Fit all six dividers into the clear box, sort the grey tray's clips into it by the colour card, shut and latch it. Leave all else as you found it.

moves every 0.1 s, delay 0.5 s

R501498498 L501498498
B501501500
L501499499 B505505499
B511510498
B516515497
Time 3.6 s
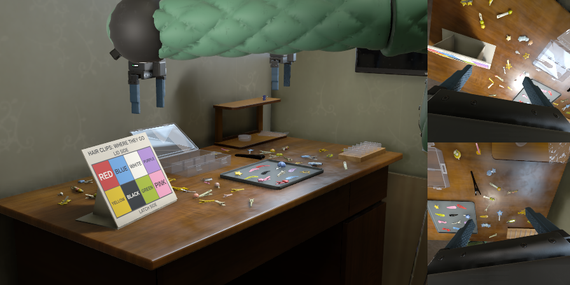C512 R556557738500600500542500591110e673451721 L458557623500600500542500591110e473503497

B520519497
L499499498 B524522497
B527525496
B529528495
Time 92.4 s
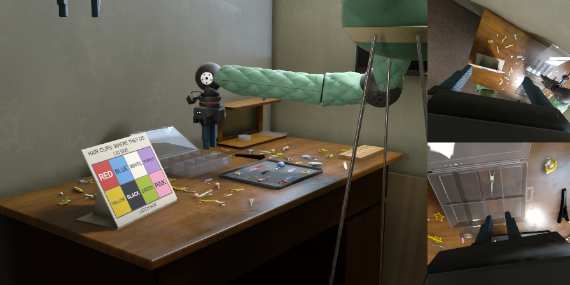C512 R502598690499600501545500589027e629544662 L418498617500600500545500589110e429444489

R550503470499471500500
R549503470500471499500
R547503471500472499500
R542502473500475500500
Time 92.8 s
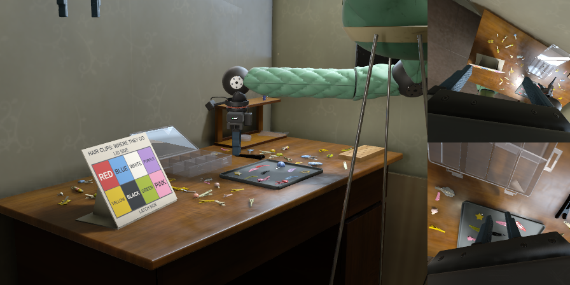C512 R522600677500600501504499600027e651536667 L418499617500600500545500589110e429444490

R534502478500480500500
R523505485499487499500
R513508492499493499500
R505506496
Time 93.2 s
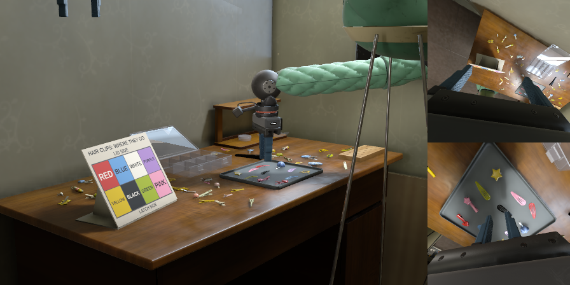C512 R540601666500600501467499594027e665525672 L418498617500600500545500589110e429444490

hold
hold
hold
R500504500500498500500e496508496
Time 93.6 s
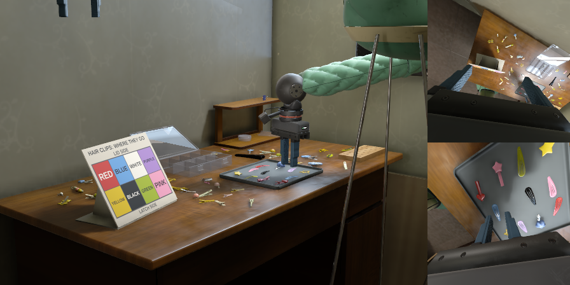C512 R555603657500600500440500580027e675514676 L418498616500600500545500589110e429444490

R499509500500496500500
R499511500
R500511500
R501509499
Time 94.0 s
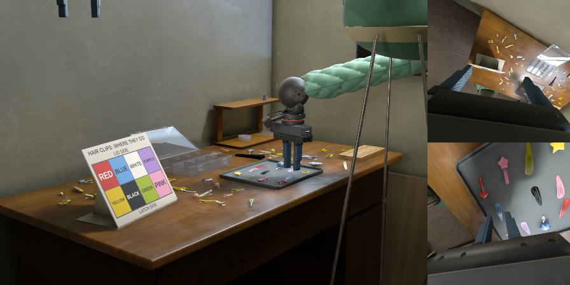C512 R556605657500600500439500579027e675514676 L418499617500600500545500589110e429444490

R500506499
R500502499
hold
R501499499501500501497
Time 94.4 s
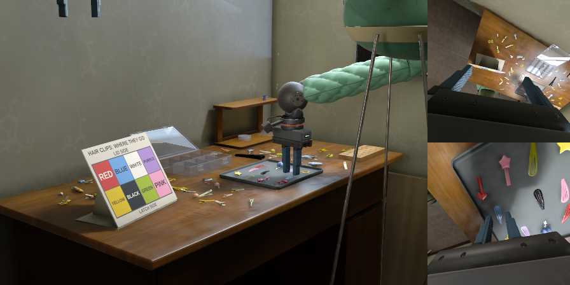C512 R555609657501600500436501577027e675516675 L418498617500600500545500589110e429444490

hold
R501499499500500500497
hold
R501499499500500500497
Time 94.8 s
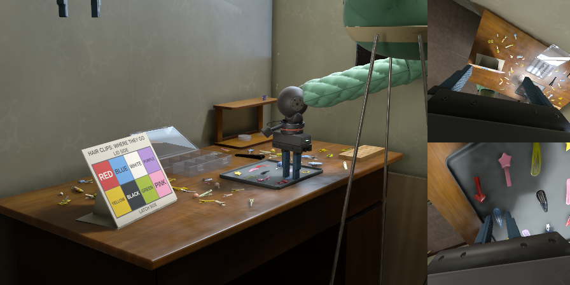C512 R555612657500600500436500577027e674518674 L418498617500600500545500589110e429444490

hold
R500499499500500500497
hold
R500499499500500500497
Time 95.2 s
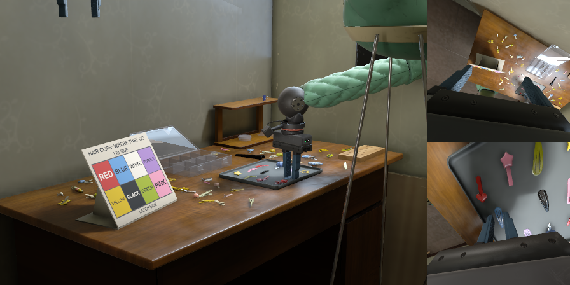C512 R555612657500600500436500577021e675517674 L418498617500600500545500589110e429444490

hold
hold
hold
R501488499501500500497
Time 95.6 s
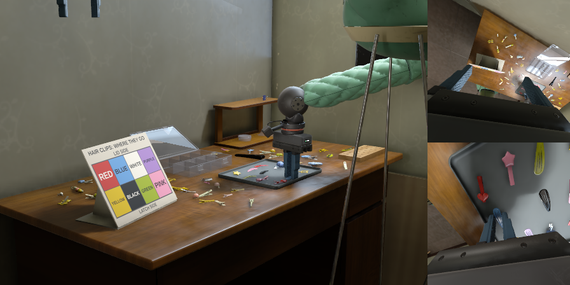C512 R555612657500600500436500577015e675517674 L418498617500600500545500589110e429444490

R499477500501501500508
R488471505500505500500
R474473510500511500500
R462482515500518500500
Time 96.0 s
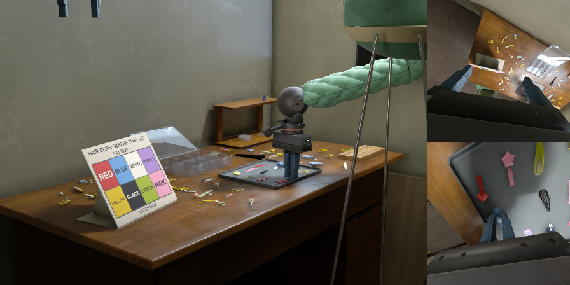C512 R555612657500600500436500577013e675517674 L418498617500600500545500589110e429444490

R453491519500524500500
R448496522500526500500
R448497522501526500500e449540481
R449496521501526500500
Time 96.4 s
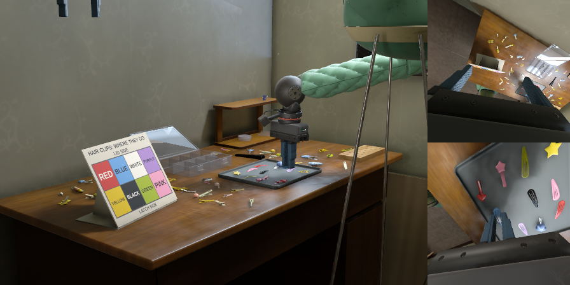C512 R550602659500600500442500582013e672517676 L418498616500600500545500589110e429444490

R449496521501527501500
R450497521501526501500
R449497521501526501500
R449497521501526500500
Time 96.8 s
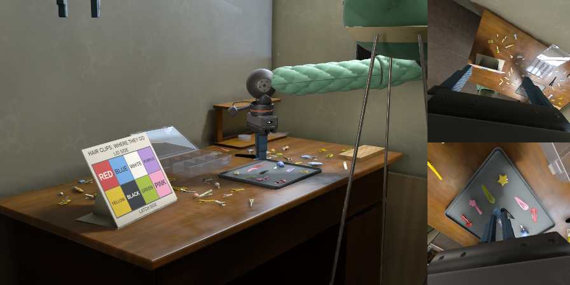C512 R529600669501600500476500597013e655532670 L418499617500600500545500589110e429444490

R449496521501526500500
R450496521501526501500
R452497520500525501500
R459498517501521500500
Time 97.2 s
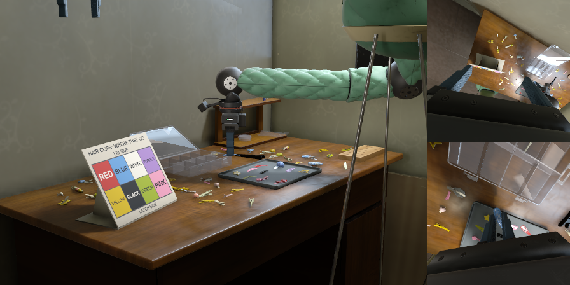C512 R507599678500600500515500599013e633543663 L418498617500600500545500589110e429444490

R468499513501516500500
R482504508501510501500
R492508504
R498506500
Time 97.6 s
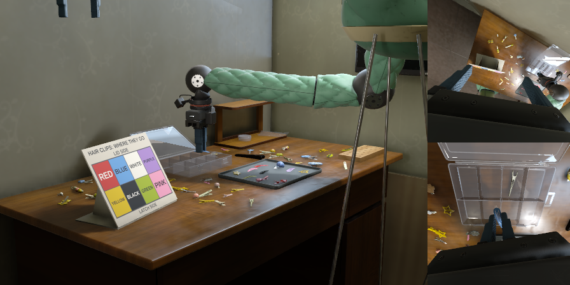C512 R487599687500600500547500588013e614547659 L418499617500600500545500589110e429444490

hold
hold
R500498499
R500500499
